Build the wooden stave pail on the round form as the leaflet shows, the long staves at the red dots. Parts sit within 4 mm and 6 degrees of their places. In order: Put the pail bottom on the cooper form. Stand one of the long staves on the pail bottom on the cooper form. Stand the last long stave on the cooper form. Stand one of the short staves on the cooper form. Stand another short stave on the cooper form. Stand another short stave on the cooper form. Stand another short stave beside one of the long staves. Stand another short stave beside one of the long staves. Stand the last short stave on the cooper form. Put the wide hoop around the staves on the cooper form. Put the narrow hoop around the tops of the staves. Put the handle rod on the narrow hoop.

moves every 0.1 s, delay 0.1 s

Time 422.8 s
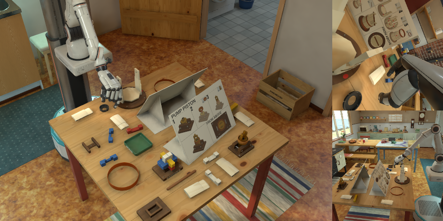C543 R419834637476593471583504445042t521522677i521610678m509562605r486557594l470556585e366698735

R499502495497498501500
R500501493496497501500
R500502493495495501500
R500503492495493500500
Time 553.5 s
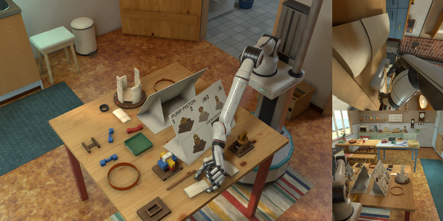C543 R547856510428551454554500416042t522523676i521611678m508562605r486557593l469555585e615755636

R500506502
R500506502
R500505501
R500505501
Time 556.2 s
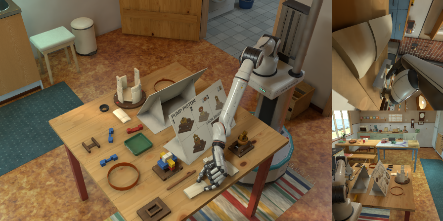C543 R547857510428551453555500416016t520540675i522594677m509562592r486559582l469558574e614756636

R500500501
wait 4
Rt502513497i501489497r500501500
Rt502502499i500499499m500499505r501500504l501498503
Rt501488501i499511501m500497511r501498506l501497508
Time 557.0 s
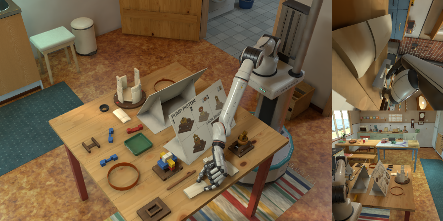C543 R547857510428551453555500416017t520540675i523594677m509563590r485560580l469559572e614756636

Rt501482501i499516501m500499509r501498507l500498507
Rt501481501i499517501m500500505l500499504
Rt501490500i500508500m500501506r499499503l500500502
Rt500498500i500502500r499500503l501500502
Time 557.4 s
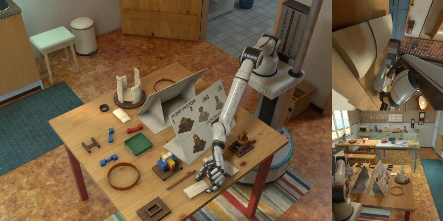C543 R547857510428551453555500416040t521524676i521609678m509562600r487558587l469557580e614756636

Rr499500503l501500502
Ri500499500r500500503l500500502
Rr500500503l500500502
hold
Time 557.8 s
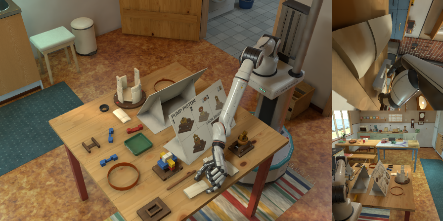C543 R547857510428551453555500416043t521522676i521611678m509562605r486558592l469556583e614756636

Rr500499502l501499501
Rl501499501
hold
hold
R500499502
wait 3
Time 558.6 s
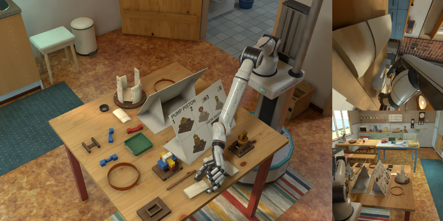C543 R547856510428551453555500416043t521522676i521611678m509562605r486557594l470555585e614756636

R500501503
R500499503
R500493503
R500486502
R500486501
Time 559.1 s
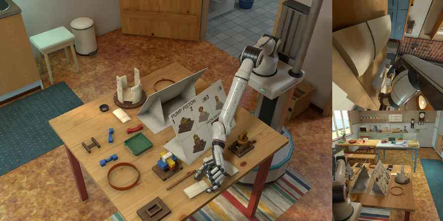C543 R547855510428551453555500416043t521522676i521611678m509562605r486557594l470555585e614755636

R500490501
R500496501501500499500
hold
hold
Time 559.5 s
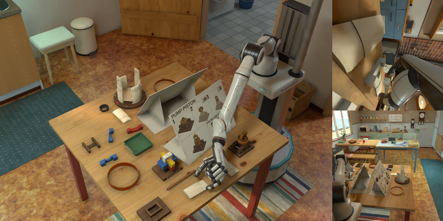C543 R547851510428552453555500416043t521522676i521611678m509562605r486557594l470555585e615752637

hold
R500499501
R499498500500500499500
R498496498501500498500
R497495497501500498500
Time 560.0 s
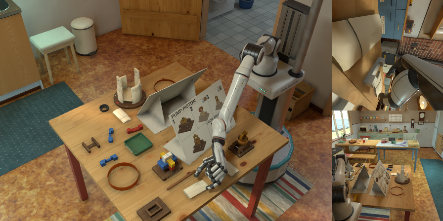C543 R547850510429553453555500416043t521522676i521611678m509562605r486557594l470555585e615752637

R497498497501501498500
R496501497501501498500
R497504498501500498500
R497506500
